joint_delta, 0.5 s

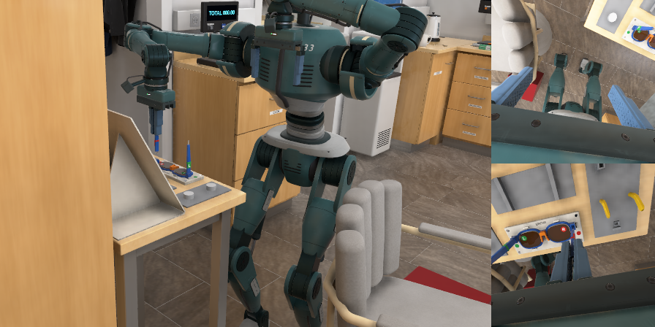R joints 99 53 -97 108 -85 89 -116, 437 -230 115, -1 -1 -100, -16 -99 1, 5. L joints 121 32 -85 107 -58 101 -100, 353 91 304, 0 0 -100, 0 -100 0, 110. Torso joints 387. Base. Camera 1508 705 564, -80 -48 -36, -53 85 5

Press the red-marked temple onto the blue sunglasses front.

R482505494506479476499495 B500500500
